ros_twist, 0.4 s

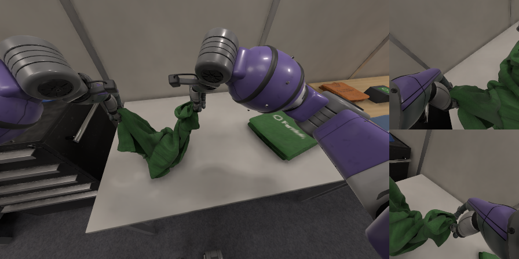R 489 -81 1083, 0 0 -100, 100 1 0, 0, tips 18 52 121, 22 69 125, 5 39 121, -12 53 122. L 487 167 1082, 0 0 -100, -100 0 0, 0, tips 15 -38 126, 22 -50 126, 4 -49 126, -12 -47 122. Base. Head -10 48. Camera 140 -14 1367, 66 -12 -74, -17 -98 0

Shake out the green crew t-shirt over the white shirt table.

right_twist: {linear: {x: 0.002, y: -0.008, z: 0.010}, angular: {x: 0.00, y: -0.01, z: 0.00}}
right_gripper: {position: 0.000}
right_thumb: {thumb_x: 0.000, thumb_y: 0.000, thumb_z: 0.000}
right_index: {index_x: 0.000, index_y: 0.000, index_z: 0.000}
right_middle: {middle_x: 0.000, middle_y: 0.000, middle_z: 0.000}
right_ring: {ring_x: 0.000, ring_y: 0.000, ring_z: 0.000}
left_twist: {linear: {x: 0.002, y: 0.003, z: 0.010}, angular: {x: 0.00, y: -0.01, z: 0.00}}
left_gripper: {position: 0.000}
left_thumb: {thumb_x: 0.000, thumb_y: 0.000, thumb_z: 0.000}
left_index: {index_x: 0.000, index_y: 0.000, index_z: 0.000}
left_middle: {middle_x: 0.000, middle_y: 0.000, middle_z: 0.000}
left_ring: {ring_x: 0.000, ring_y: 0.000, ring_z: 0.000}
cmd_vel: {linear: {x: 0.000, y: 0.000}, angular: {z: 0.000}}
head: {pan: 0.00, tilt: 0.00}
